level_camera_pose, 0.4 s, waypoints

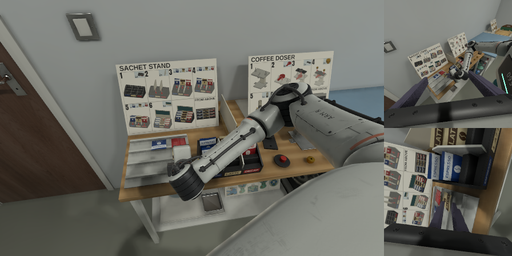R -41 522 379, -11 67 73, 10 74 -66, 22. L -211 108 94, 47 53 70, 85 -7 -52, 128. Base. Camera 570, 0 70 72, 100 0 0
R490630345489567573510574434022 L447527274547553570585493448128 B500500500

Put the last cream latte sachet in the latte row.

R489634348488567573510574434022
